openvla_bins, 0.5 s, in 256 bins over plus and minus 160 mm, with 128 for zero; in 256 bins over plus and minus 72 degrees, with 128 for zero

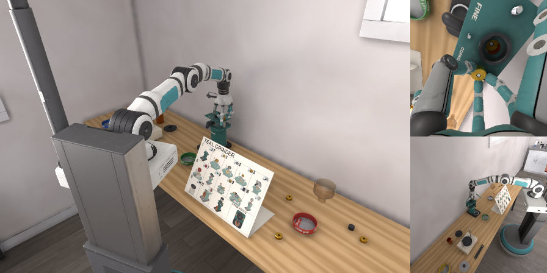R 110 -116 1676, 4 86 50, 99 -11 10, 24, tips 0 -20 144, 111 -36 131, 11 17 144, -12 16 144, -110 -36 131. Base. Camera 983, -4 -86 -51

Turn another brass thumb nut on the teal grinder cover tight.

128 130 129 129 129 129 8 128 146 115 120 130 134 118 113 116 138 114 116 136 131 134 128 128 128
